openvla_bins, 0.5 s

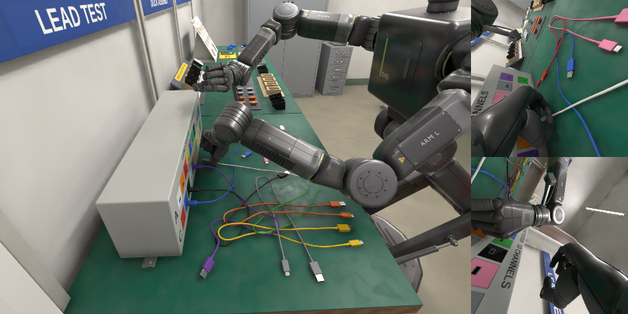R -110 -183 660, -88 27 -40, 47 28 -84, 10, tips 18 29 106, 17 65 108, 6 44 74, -10 40 66, -21 39 60. L -72 19 734, -39 77 50, 4 56 -83, 0, tips 18 -40 107, 19 -51 109, 7 -46 62, -10 -44 55, -22 -42 50. Base. Camera 431, -2 -83 -56

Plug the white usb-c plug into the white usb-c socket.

128 129 127 128 128 128 26 128 128 128 128 128 128 128 128 128 128 128 128 128 128 128 128 129 127 128 128 128 0 128 129 129 128 128 128 128 128 128 128 128 128 128 128 128 128 128 128
